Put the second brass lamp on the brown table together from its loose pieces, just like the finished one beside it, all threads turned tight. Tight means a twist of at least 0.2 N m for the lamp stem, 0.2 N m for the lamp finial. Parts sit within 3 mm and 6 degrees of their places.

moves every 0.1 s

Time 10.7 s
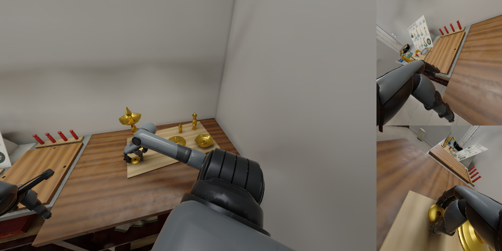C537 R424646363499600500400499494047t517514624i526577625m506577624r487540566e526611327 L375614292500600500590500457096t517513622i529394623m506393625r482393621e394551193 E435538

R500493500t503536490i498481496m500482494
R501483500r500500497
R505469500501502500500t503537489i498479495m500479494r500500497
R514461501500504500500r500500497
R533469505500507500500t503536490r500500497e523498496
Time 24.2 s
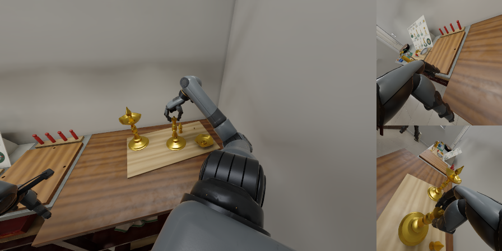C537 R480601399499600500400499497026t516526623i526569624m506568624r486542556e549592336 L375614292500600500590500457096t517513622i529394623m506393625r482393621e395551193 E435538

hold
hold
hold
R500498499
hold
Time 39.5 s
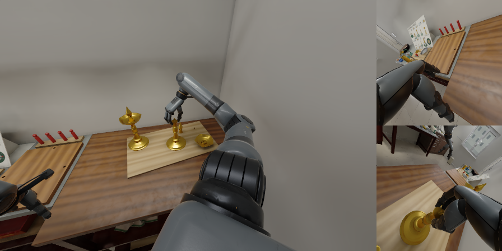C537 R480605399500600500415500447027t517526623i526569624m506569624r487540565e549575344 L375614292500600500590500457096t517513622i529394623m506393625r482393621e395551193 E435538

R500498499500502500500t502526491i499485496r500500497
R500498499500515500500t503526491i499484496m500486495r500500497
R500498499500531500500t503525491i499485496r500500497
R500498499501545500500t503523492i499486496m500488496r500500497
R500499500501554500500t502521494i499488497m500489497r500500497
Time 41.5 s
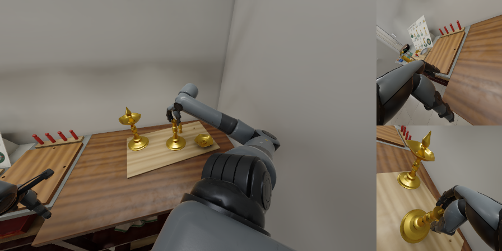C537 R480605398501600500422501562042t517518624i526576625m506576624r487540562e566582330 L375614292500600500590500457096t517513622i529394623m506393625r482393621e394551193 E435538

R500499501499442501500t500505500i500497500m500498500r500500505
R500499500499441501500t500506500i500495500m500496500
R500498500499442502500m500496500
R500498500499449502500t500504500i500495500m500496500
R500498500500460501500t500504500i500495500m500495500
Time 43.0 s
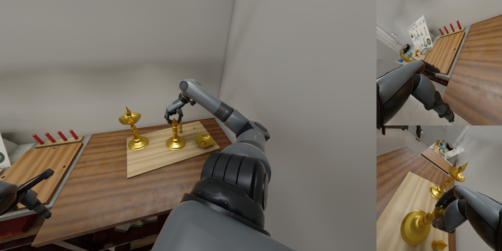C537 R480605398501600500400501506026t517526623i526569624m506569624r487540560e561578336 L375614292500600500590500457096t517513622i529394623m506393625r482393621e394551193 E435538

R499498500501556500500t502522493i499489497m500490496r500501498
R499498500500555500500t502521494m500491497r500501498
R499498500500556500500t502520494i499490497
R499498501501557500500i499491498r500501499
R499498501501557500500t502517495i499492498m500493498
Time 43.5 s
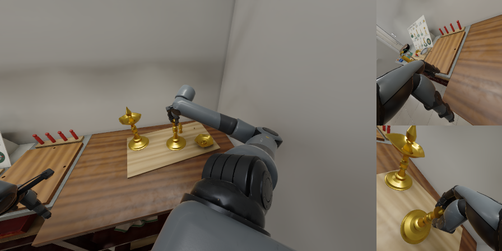C537 R479605398500600499455501589026t516526623i525569624m506569624r487541557e566579331 L375614292500600500590500457096t517513622i529394623m506393625r482393621e395551193 E435538

R500497502501551500500t501507498i500497499m500497499
R501497502501541499500t500499500i500501500m500501500r500499501
R501497501501514499500e492493508
R501498501500483499500t500499500i500502500m500502500
R502499499499460500500i500502500m500502500
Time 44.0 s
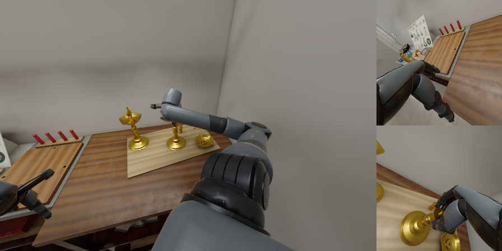C537 R479605398500600500496500600032t516522623i526570624m506571624r487541558e562578335 L375614292500600500590500457096t517513622i529394623m506393625r482393621e395551193 E435538

R503500499499448500500t500498500i500505500m500504500
R502501500499444500500t500494500i500505500m500505500r500500504
R501502501499444500500t500495500i500504500m500504500r500499506
R501501501499444501500i500502500m500501500r500499506
R501500500499444501500t501501500r500500505
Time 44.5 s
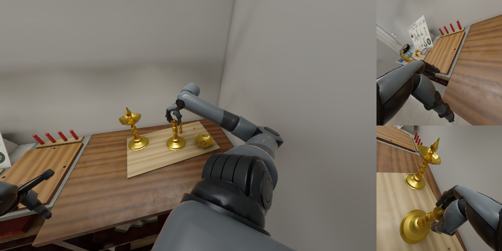C537 R480605398501600500414501551042t516518623i526576624m506576624r487540563e567578331 L375614292500600500590500457096t517513622i529394623m506393625r482393621e395551193 E435538

R501500500499443501500t501506500i499494500m500494500
R501499500499442501500t500505500i499491500m500496500
R500499500499447501500t500504500i500496500m500496500r500500501
R500499500499455501500t500503500i500501500m500501500
R501498500499470501500t500503500m500501500
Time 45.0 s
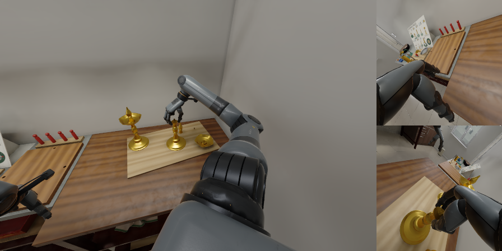C537 R480605399500600501410501456032t517523623i526571624m506572624r487540567e553573343 L375614292500600500590500457096t517513622i529394623m506393625r482393621e395551193 E435538

R501498499499488500500t500500501
R501499499500497500500t501512497i499493499m500493498r500500499
Rt502526492i499486497m500486496r500500497
Rt504535486i498481495m500481494
R499500499500510500500r500500497
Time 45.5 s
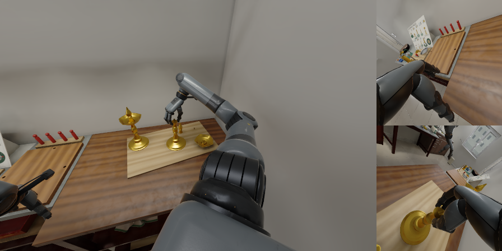C537 R480605399500600500416500446027t517527623i526570624m506570624r487540564e550572345 L375614292500600500590500457096t517513622i529394623m506393625r482393621e395551193 E435538

R499500499500525500500i499481495r500500497
R499500499500540500500t504532487i499483495m500484494r500500497
R499500500500551500500t503528490i499485496m500485495r500500497
R499501500500556500500t503525492i499487497m500487496r500500497
R499501501500556500500t503522493i499488497m500488496
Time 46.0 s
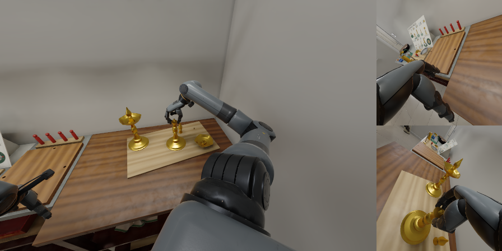C537 R480605398501600500402501520027t516527623i526570624m506570624r487540560e564576334 L375614292500600500590500457096t517513622i529394623m506393625r482393621e394551193 E435538

R499501501500555500500t502518495i499490498m500490497r500501498e514510484
R499501501500557500500t502516495i499491498m500491497r500501498e502514492
R499501501501558500500t502516496m500492497
R500501501501559500500t502516496i499492498r500501499
R500500501501554500500t501508498i500496499m500496499
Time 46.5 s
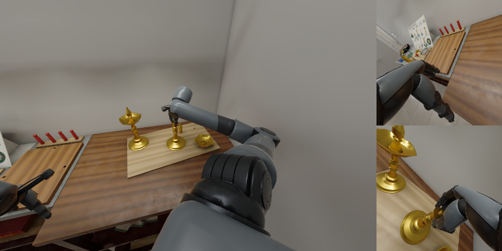C537 R479605398499600499470500595028t517526623i526569625m506570624r487541557e565580332 L375614292500600500590500457096t517513622i529394623m506393625r482393621e395551193 E435538

R501500502501545499500t500501500i500501500m500500501r500500501
Rt500499500m500501500
R501500501500491500500t500499500i500502500m500502500
R501501500499465500500t500499500i500502500m500503500e520501485
R502501499499450500500t500499500i500503500m500503500
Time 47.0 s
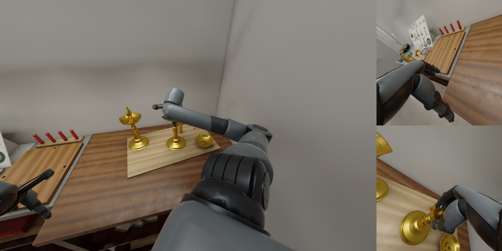C537 R479605398500600500485500599033t517522624i526572625m506572625r487541558e563579334 L375614292500600500590500457096t517513622i529394623m506393625r482393621e395551193 E435538

R502500500499444501500t500494500i500505500m500505500r500499503
R501499500500443501500t500495500m500503500r500499505
R500499500500444501500i500502500r500499506
R500499500500444501500r500500505
R500498501499444502500t500506500i500496500m500495500r500500504
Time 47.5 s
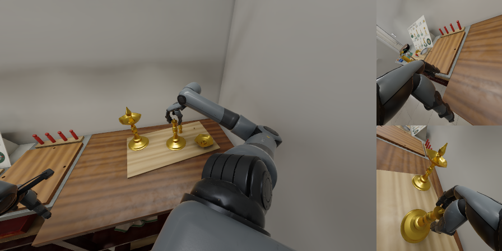C537 R480605398502600500407502537042t517517624i526576625m506576625r487540564e566578332 L375614292500600500590500457096t517513622i529394623m506393625r482393621e395551193 E435538

R500498501499443502500i500495500
R500498501499445502500i500495500m500495500
R499498501500452501500t500504500i500495500m500495500
R499497500500465501500t500504500i500495500m500501500
R500497499500483501500t501506499i500497500m500497499r500500499
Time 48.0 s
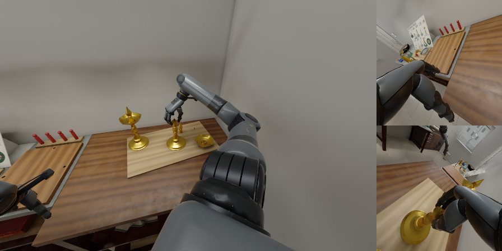C537 R480605399501600500413501451030t517524624i526570625m506570625r487540567e551572344 L375614292500600500590500457096t517513622i529394623m506393625r482393621e395551193 E435538

R501498499500495501500t502517495i499493498m500492497r500500497
Rt502528490i499487496m500487495
Rt502525491i499488496r500500497
R500497499500506500500t502524492i499487496m500486495r500500497
R499497499500520499500t502523493m500487496r500500497
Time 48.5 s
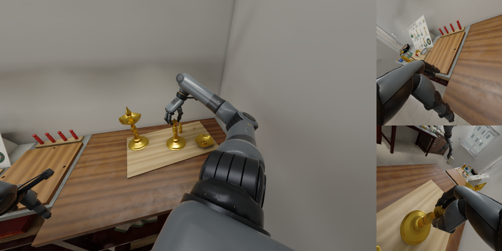C537 R480605398500600500414500449025t517527623i526569624m506569624r487540563e551572344 L375614292500600500590500457096t517513622i529394623m506393625r482393621e395551193 E435538

R499497499500535499500i499487497r500500497
R499497499501548500500t502522493i499489497m500489496r500500497
R500498499501555500500t502520494i499490498m500490497
R500498500501557500500t502518495i499491498m500491497r500501498
R499498500500555500500t502516495i499491498
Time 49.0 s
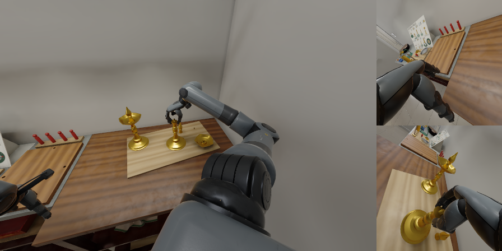C537 R480605398501600500406501534026t517526623i526569624m506569624r487541558e566577333 L375614292500600500590500457096t517513622i529394623m506393625r482393621e394551193 E435538

R499498500500555500500t501515496i499492498m500492498r500501499
R499498501501556500500t501515496r500501499
R499498501501557500500m500493498r500501499
R500498501501556500500t501511497i500495499m500495498
R500498502501549500500t500503500i500499500m500499500
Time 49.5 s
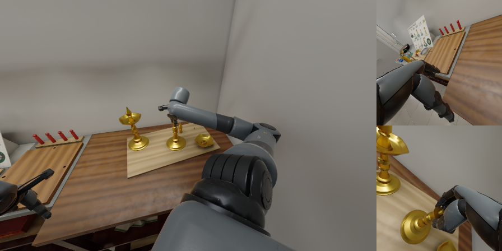C537 R479605398499600499481501598026t517525623i525568624m506568625r487542557e565576334 L375614292500600500590500457096t517513622i529394623m506393625r482393621e395551193 E435538

R501497502501534499500t500499500i500501500m500501500r500499501e482490517
R501498501501504499500i500502500m500502500
R501499500500475500500t501500500i500502500m500502500
R502500499499455500500t501500500i500503500m500503500
R503500499499446500500t500495500i501506500m500506500r500500502
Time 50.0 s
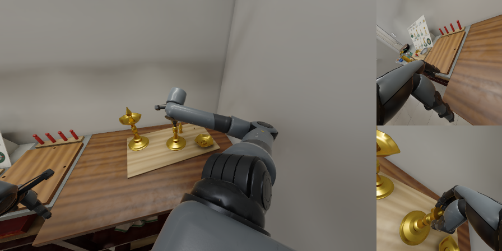C537 R479605399500600500473500596033t517522624i526571624m506571625r487541558e565576333 L375614292500600500590500457096t517513622i529394623m506393625r482393621e395551193 E435538

R502501500499443500500t500494499r500499505
R501501501499444501500t500496500r500499506
R501501501499444501500r500499506
R500499500499444501500t500504500i500498500m500497500r500500505
R500499500499443501500t500506500i500496500m500495500r500500503
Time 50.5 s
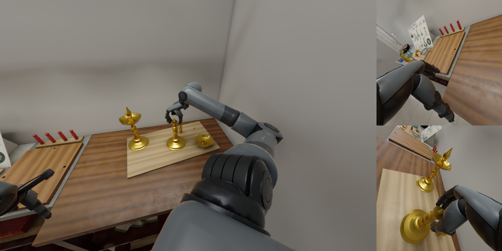C537 R480605399501600500403501526042t517518624i526576624m506576625r487540566e565575334 L375614292500600500590500457096t517513622i529394623m506393625r482393621e394551193 E435538

R500499500499443501500i500496500m500495500
R500499500499449501500t500504500i500496500m500495500
R500498500499459501500t500504500i500496500m500495500
R500498499499476501500t500504500i500501500m500499500
R501498499t500504499i500498500m500497499r500500499
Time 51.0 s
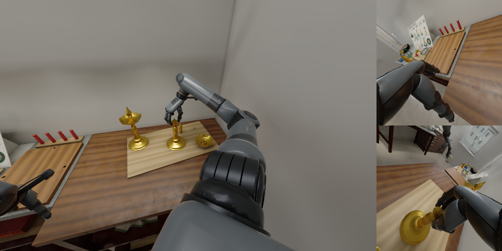C537 R480605399500600500415500448030t517523624i526571625m506569625r487540567e551570344 L375614292500600500590500457096t517513622i529394623m506393625r482393621e395551193 E435538

Rt501518495i499491498m500491496r500500497
R501499499500500500500t503530489i499485496m500484493
Rt503530489i499485496r500500497
R500498499500502500500t503528490i499485496m500483494r500500497
R500498499500514500500t503527491m500484494r500500497
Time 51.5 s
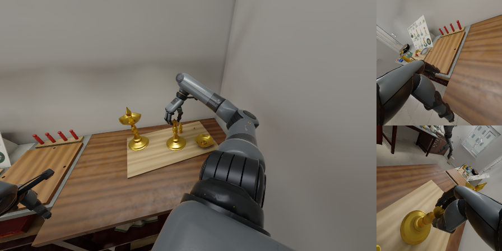C537 R480605399500600500415500448026t516527623i526570624m506569624r487540563e551570344 L375614292500600500590500457096t517513622i529394623m506393625r482393621e395551193 E435538

R499498499500529500500t503525492i499486497m500485495r500500497e524505485
R499499499501543500500t503523493i499488497m500487495r500500497
R500499499501553500500t503520494i499490498m500488496
R500499500500557500500t502518495i499491498m500489496r500501498
R500500500500556500500t502516496i499492498m500490497r500501498e520511479
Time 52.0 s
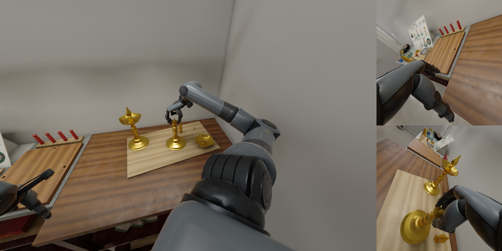C537 R480605399501600499403501526026t517526623i526570625m506569625r487540559e566573334 L375614292500600500590500457096t517513622i529394623m506393625r482393621e394551193 E435538

R499500500501555500500t502514496i499493498m500491497e509515486
R499499500501556500500t501514497r500501499
R500500501501556500500
R499499501501557500500t502515496r500501499
R500499501501552500500t501507499i500497500m500496499
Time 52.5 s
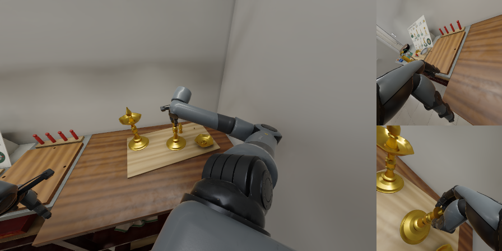C537 R479605398500600499473501596027t517525623i526569624m506568625r487542557e565577333 L375614292500600500590500457096t517513622i529394623m506393625r482393621e395551193 E435538

R500499501501543500500t500500499i500501500m500501500r500499500
R501499501501517500500t500499500r500499501
R501499501500485500500t500499500i500502500m500502500
R501500499499461500500t501500500i500503500m500503500e520503483
R502500499499448500500t500498500i500505500m500504500
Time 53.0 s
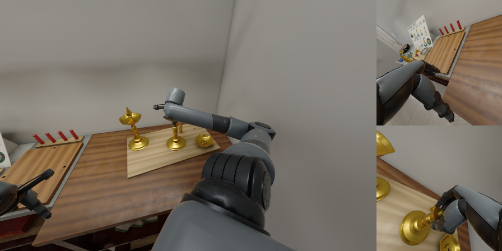C537 R479605398500600499481500598033t517522624i526571624m506571625r487541557e565577334 L375614292500600500590500457096t517513622i529394623m506393625r482393621e395551193 E435538

R502500500500444500500t500495500i500505500m500506500r500499504
R501501501500443501500t500496500i500503500m500504500r500499505
R500500500499444501500r500499506
R500499500499445501500r500500505
R500499500500444501500t500506500i500496500m500494499r500500504
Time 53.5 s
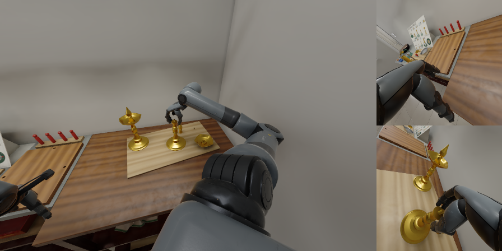C537 R480606398501600500406501534041t517518623i526576624m506576625r487540564e566576333 L375614292500600500590500457096t517513622i529394623m506393625r482393621e395551193 E435538

R500499501499442502500
R500499501499446502500i500496500m500495500
R500498500499454501500t500504500i500496500m500501500
R500497500500469500500t500503500i500496500m500501500
R500497500500486501500t501500500i500501500m500499500
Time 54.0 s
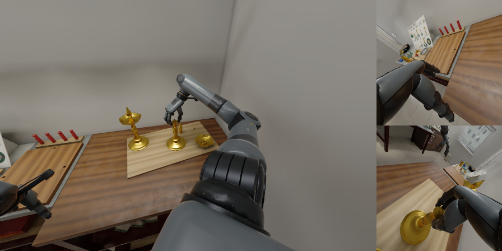C537 R480606399500600500414500449031t517524624i526571625m506572624r487540566e552571344 L375614292500600500590500457096t517513622i529394623m506393625r482393621e395551193 E435538

Rt501512497i500494499m500492498r500500499
R501499499t502526492i499487497m500486496r500500497
Rt503531489i499485496m500485495
R500499499500508499500t503523493i499489497m500488496r500500497
R499499499500523499500t503520493m500489496r500500497
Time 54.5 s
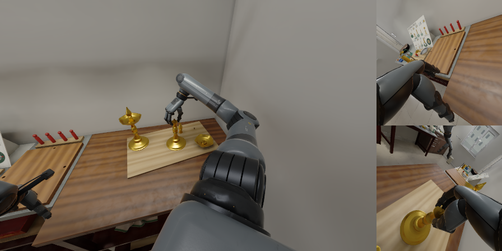C537 R480606399500600500413500451027t516527623i526570624m506570624r487540563e552571344 L375614292500600500590500457096t517513622i529394623m506393625r482393621e395551193 E435538

R499499499500538500500t502519494i499491498m500490497
R500499499500550500500r500500497
R500499499501556500500t502522494i499490498
R499499499501557500500t503524493i499489497m500489496r500501497
R499499500500556500500e514512483
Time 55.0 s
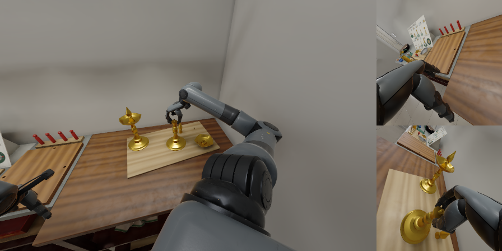C537 R480606398501600500407501538027t517526623i526570624m506569624r487540559e567575332 L375614292500600500590500457096t517513622i529394623m506393625r482393621e394551193 E435538

R499500500500555500500t503522493r500501498
R499499501501555500500t502521493i499490497r500501499
R499499501501557500500
R499499502501555500500t501513497i500494499m500494498
R500499502501547499500t501502500i500499500m500499500
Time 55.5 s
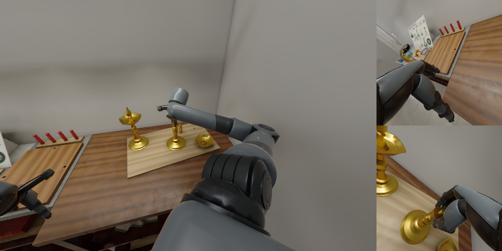C537 R479606398499600499484501599027t516526623i526569624m506569624r487542557e564577334 L375614292500600500590500457096t517513622i529394623m506393625r482393621e395551193 E435538

R501498502501529499500t501500500i500501500m500501500r500499500
R501499501500498499500t501499500i500502500m500502500
R501500500499470499500t501500500i500502500m500502500
R502500500499453500500t501500500i500503500m500503500
R502500500499445500500t500495500i500505500m500505500r500500503e520503482
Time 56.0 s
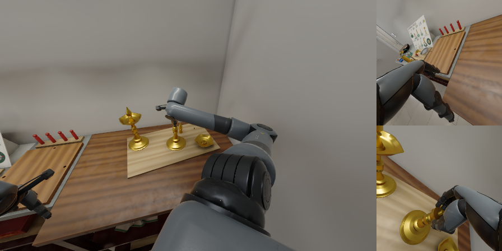C537 R479605398500600499469501595033t517522624i526572624m506572625r487541557e565578333 L375614292500600500590500457096t517513622i529394623m506393625r482393621e395551193 E435538

R502501500500444500500t500494500i500503501m500504500r500499505
R501501501500444501500t500495500r500499506
R501501501499444501500t500498500r500500506
R501500500499444501500t500505500i500496500m500496500r500500505
R500499500499443501500t500506500i499493500m500495500
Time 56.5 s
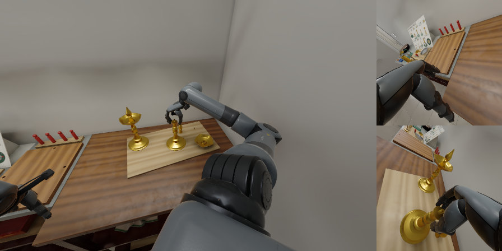C537 R480606399501600500402501522040t517518624i526574625m506575625r487540565e565576334 L375614292500600500590500457096t517513622i529394623m506393625r482393621e394551193 E435538

R500499500499443501500m500495500
R500498500499450501500t500505500i500495500m500495500
R500498500499462500500t500504500i500499499m500495500
R501498500499479500500t500503499i500495499m500498499
Rt501513497i499490498m500495498r500500498
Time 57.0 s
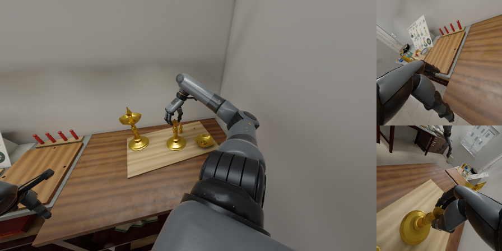C537 R480606399500600500415500447029t517524624i526570625m506569625r487540567e551571344 L375614292500600500590500457096t517513622i529394623m506393625r482393621e395551193 E435538

R501498499t502522493i499485496m500491496r500500497
Rt502519495i499487497m500492497
R500497499500504500500m500492497r500500497
R500497499500517500500t502517495r500500497
R500497498501532500500t502516496i499489497m500493498r500500497
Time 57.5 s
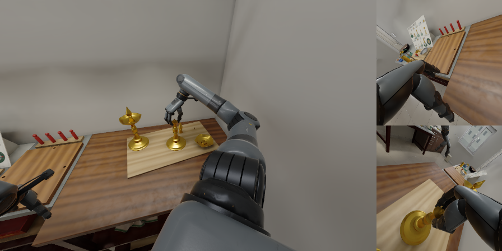C537 R480606399500600499410500456026t517526623i525568625m506568624r487540562e553572343 L375614292500600500590500457096t517513622i529394623m506393625r482393621e395551193 E435538

R500498498501546499500t502514496i499491497m500495498r500500497
R500498499500554499500t502513497r500500497
R500498499501556500500t502511497i499492498m500496498
R500498499501555500500t502513497i499491498m500495498r500501498e518512480
R500498500501555501500t502514496i499490498m500494498e507516487
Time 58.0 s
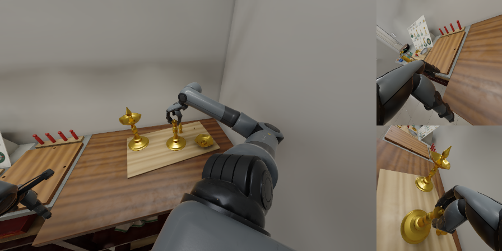C537 R480606398501600499412501548026t517526623i525568625m506569624r487540558e568577331 L375614292500600500590500457096t517513622i529394623m506393625r482393621e395551193 E435538

R499498500501556500500t502516496i499489497m500493498r500501499
R499498500501557500500t502518495i499488497m500492498r500501499
R500498500501557500500t501514497i499490498m500494499
R500497501501550500500t501505499i500497499m500498499
R500497501501539499500t501500500i500501500m500501500r500499501
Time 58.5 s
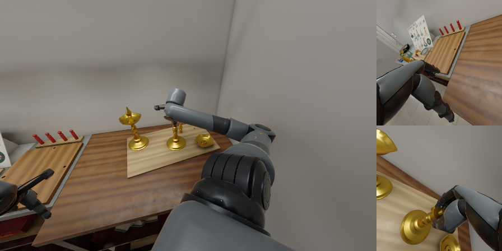C537 R479606398499600499495501600027t516525623i525568625m506568624r487542557e562578335 L375614292500600500590500457096t517513622i529394623m506393625r482393621e395551193 E435538

R501497500501510499500t500499500i500502500m500502500
R501498500500480500500t500499500i500503500m500502500
R501500499499458500500i500503500m500503500e522503482
R502500499499446500500t500497500i501506500m500505500r500500501
R502500499499443501500t500495500m500506500r500499504
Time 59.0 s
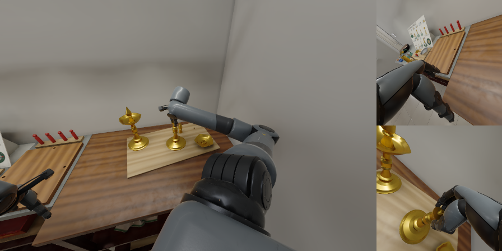C537 R479605398501600499458501591034t517522624i526573625m506572624r487541558e566578332 L375614292500600500590500457096t517513622i529394623m506393625r482393621e394551193 E435538

R501501500499443501500t500496500m500503500r500499506
R500501500499444501500m500501500r500499506
R500500500499444502500t500503500i500498500m500499500r500500505
R500499500499444502500t500506500i499494500m500495500
R500499500499443501500
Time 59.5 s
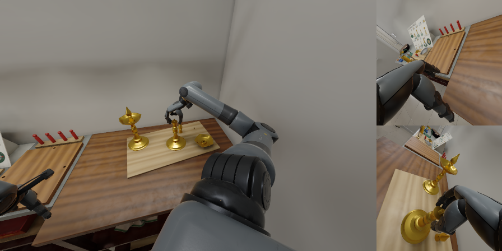C537 R480605398501600500400501509037t517521624i526574625m506574624r487540566e563576335 L375614292500600500590500457096t517513622i529394623m506393625r482393621e394551193 E435538

R499498500499448501500t500505500i499494500m500495500
R499498501499456502500t500502500i500498500m500499500
R500498500499472501500t501509498i500494499m500496499r500500499
R501498499500489500500t502523493i499488496m500491496r500500497
R501498499500498500500t503532489i499483495m500486495
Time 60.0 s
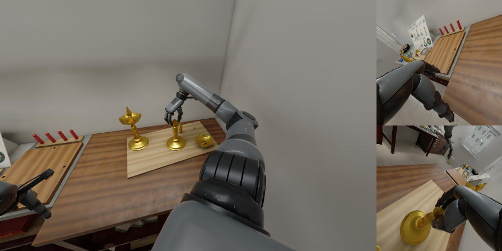C537 R480605399500600500415500447028t517525623i526570625m506570624r487540565e551571345 L375614292500600500590500457096t517513622i529394623m506393625r482393621e395551193 E435538

Rt502528490i499485495r500500497
Rt503529489i499483495m500486495r500500497
R499497499500511500500t504533487i498481494m500483494r500500497
R499498498501527500500t504534486r500500497
R499498498501541500500r500500497
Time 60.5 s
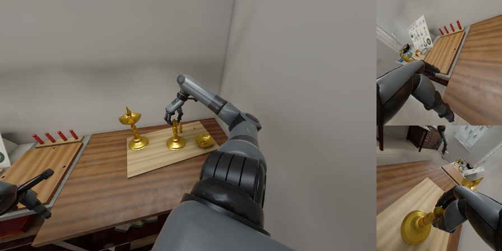C537 R480606398501600500407501463025t516527623i525568624m506568624r487540560e555573342 L375614292500600500590500457096t517513622i529394623m506393625r482393621e395551193 E435538

R500498499500552500500
R499498500501556500500r500501498
R499498500501555500500
R499499500501555501500e511513484
R499499501501556500500t505534486r500501499
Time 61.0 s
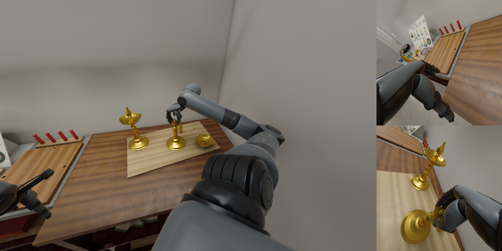C537 R480606398500600500419501558025t516527623i525568624m506569624r487541558e568578330 L375614292500600500590500457096t517513622i529394623m506393625r482393621e395551193 E435538

R499498501500553500500
R500498501501548500500
R500498502501541500500
R500498502501534500500
R501498502500529499500e486491515
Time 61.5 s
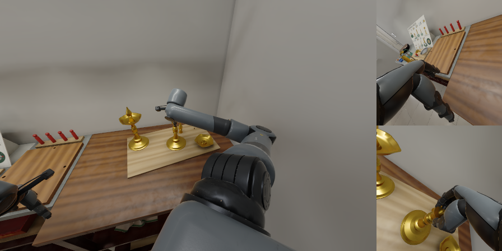C537 R479606398499600500488500599025t515527623i525568624m506569624r487542557e563579334 L375614292500600500590500457096t517513622i529394623m506393625r482393621e395551193 E435538

R501497502500527499500
R502497502500520499500
R502497501500510499500t508534486r500501500
hold
hold
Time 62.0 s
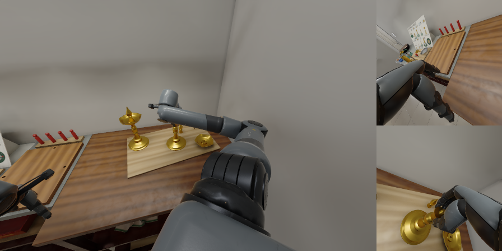C537 R479606398499600500516500599025t515527623i525568624m506569624r486542557e558577338 L375614292500600500590500457096t517513622i529394623m506393625r482393621e395551193 E435538

hold
R502497501500499499500t503518495i499491498m500492497
R502497501500498500500t499500500i500499500m500499500e502496500
R502498501500497500500t499499500i500501500m500501500
R502498501500495499500t499499500i500501500m500502500
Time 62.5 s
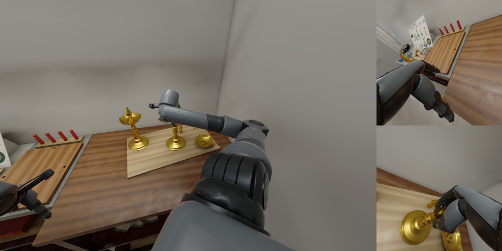C537 R479606398499600500513500599029t515524624i526569625m506569624r486543557e559576338 L375614292500600500590500457096t517513622i529394623m506393625r482393621e395551193 E435538

R502498500500491499500i500502500m500502500
R501499499500485500500t500500499i500502500m500503500
R501500499500476500500t501494499i501507499m500507500r500499504
R501501500500466500500t501493500i501507500m500506500r500498506
R501501500499457500500t501495500i500504500m500503500r500498507
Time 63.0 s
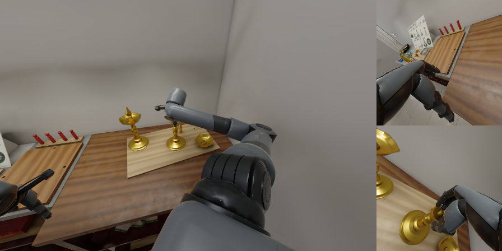C537 R479605399500600500476500597041t516518623i526576624m506576624r487541560e565578333 L375614292500600500590500457096t517513622i529394623m506393625r482393621e395551193 E435538

R501500499499451500500i500500501r500499505e515499487
R501500500499449501500t501500500i500499500m500499500r500500504
R501500500500448501500i500499500
R501500500500448501500
R501499500499448501500t500503500i500497500m500497500
